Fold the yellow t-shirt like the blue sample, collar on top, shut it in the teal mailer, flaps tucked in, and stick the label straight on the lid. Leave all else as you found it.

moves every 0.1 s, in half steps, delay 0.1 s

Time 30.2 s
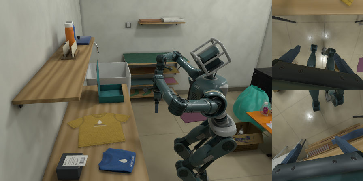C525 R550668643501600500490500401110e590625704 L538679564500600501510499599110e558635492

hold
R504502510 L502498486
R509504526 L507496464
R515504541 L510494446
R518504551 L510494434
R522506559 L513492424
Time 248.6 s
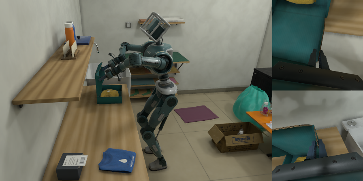C525 R421660712415550482479500598010e472624796 L425659649414550510489500401010e501598583

R503500494500480500504 L501500506500520500504e519512478
R503500494500478500500 L501502508500522500500
R503500494500476500500 L501500506500524500500
R503500494500474500500 L503500508500526500500
R503500492500474500506 L503500508500526500505
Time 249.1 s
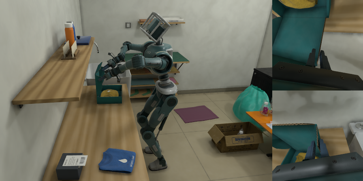C525 R421660711420550467462500592015e477623802 L425659649417550524472500404015e506600578

R503500492500472500500 L503500508502528500500
R503500492500472500500 L503500508502530500503
R505502493500470500500e518484519 L505502509500530500500
R505502493500470500506 L505502507500530500503
R505502495500470500500 L505502507500532498500
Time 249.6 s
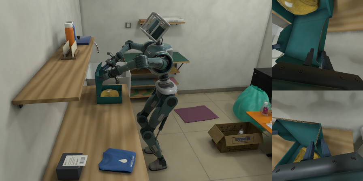C525 R422660710431550448440500580022e483621808 L426659651425550544449500414025e510599575

R505502497500468500503 L505502507500532498503
R507502495500468500500 L505502509500532500500
R505502495500470498500 L503502507500530500500
R505502495500474498500 L503502505500526500500
R503502496500480500500 L501502504500520498500
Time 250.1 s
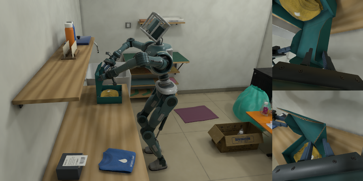C525 R424660709447550431421500561033e487615811 L427659651440550563427500431033e511595576

R502502498500482500500 L501502504500518498500
R500502498502484500500 L501500504500518500500
R496500497502482502500 L502500502500520500500
R500500498500478500500 L502500502500522500500
R502502500500476498500 L500502502500524500500e487512504
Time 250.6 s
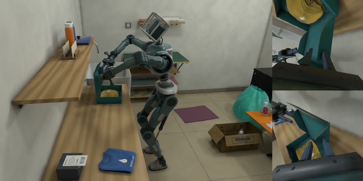C525 R424660709459550424412499547032e486609810 L428659651452550572416500445032e509594578

R502500500500472500500 L500502500500528500500
R502500498500470500500 L500500498500530500500e483522504
R500500498500470500500 L500500500500528500500
R500500498500472500500 L500500500500526500500e481528505
R502500500500474500500 L500500500500526500500
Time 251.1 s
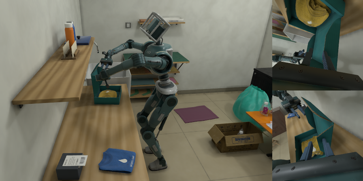C525 R424660710480550416403500523032e485621810 L428659651472550582405500467032e505598579

R502500500500474502500 L500500498500526500500e479532507
R500500502500476502500 L498500498500524500500
R498502502500478500503 L498500498500522498500e480526511
R500504500500478500500 L498500500500520500503
R500502500502480500500 L500500500502520500500
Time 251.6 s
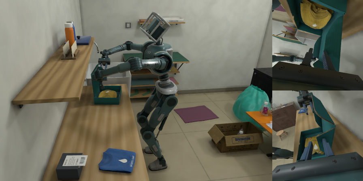C525 R424660711500550413400500500035e481624806 L428659650492550586401500490032e500606581

R500502500502482500500 L500500500502518500500
R500502500502482500500 L498500502500516500500
R500502500500484500500 L498498502500516500500
R498502498500488500492e486496484 L498498502500512500492
R496504497 L493500503
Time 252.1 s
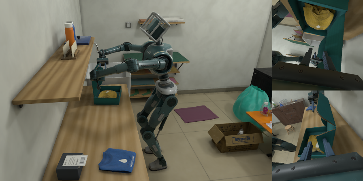C525 R424660711514549414401500484035e477625801 L428659649506550586400500507035e494609586

R494502497502498500487 L491500505500502500488
R492504497 L491498505
R490502497502500500493 L491498505502500502493
R493502495 L491498505
R493502495502500500487 L492500503500500500488
